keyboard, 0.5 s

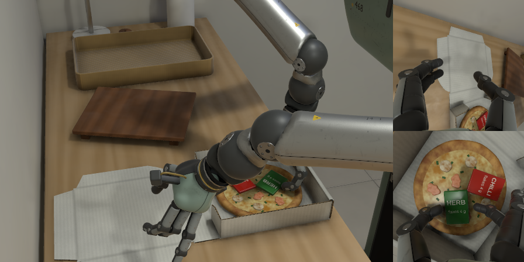R 165 763 928, -29 94 -20, -79 -11 60, 56, tips 0 -39 135, 23 98 133, 0 35 136, -23 100 131. L -75 651 712, -61 74 30, -8 -43 90, 59, tips 0 40 145, 23 -38 146, 0 -37 146, -23 -103 129. Base. Camera 791, -1 56 83, 100 1 0

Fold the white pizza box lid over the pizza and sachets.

R> r29 index 0 1 -1 ring 0 0 -2
